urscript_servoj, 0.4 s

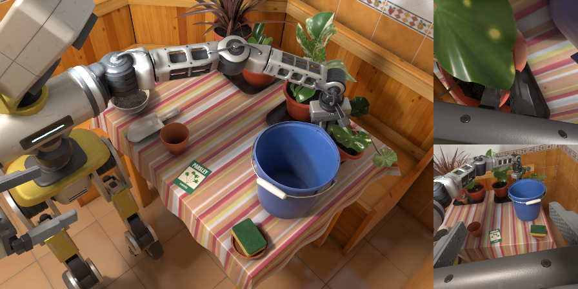R joints 64 31 -13 115 -65 83 -14, 344 -64 537, -5 96 -27, 100 6 6, 110. L joints 89 70 -110 35 -74 71 -76, 399 703 155, 8 9 -99, -62 -77 -13, 13. Torso joints 435. Camera 753 -64 1077, -46 40 -79, 65 76 1
servoj([1.1183, 0.5432, -0.2307, 2.0089, -1.1384, 1.4402, -0.2357]) # right
rq_move(0) # right
servoj([1.5493, 1.2249, -1.9227, 0.6039, -1.2915, 1.2326, -1.3200]) # left
rq_move(226) # left
set_torso([0.435])

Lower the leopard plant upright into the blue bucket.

servoj([1.1146, 0.5458, -0.2265, 2.0113, -1.1356, 1.4408, -0.2369]) # right
servoj([1.7515, 1.2414, -1.9040, 0.6232, -1.4223, 1.4185, -1.4194]) # left
rq_move(255) # left
